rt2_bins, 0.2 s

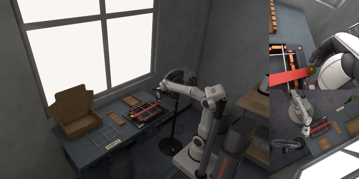R 597 -76 75, 0 0 -100, 76 -65 0, 44, tips 21 34 176, 33 99 178, 9 99 178, -14 57 94, -31 55 84. Base. Camera -381 1093 1101, 65 -56 -51, -66 -75 0

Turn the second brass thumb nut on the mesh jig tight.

0 123 128 147 128 128 128 121 128 120 127 128 136 127 128 135 128 128 128 128 128 128 128 128 128 128
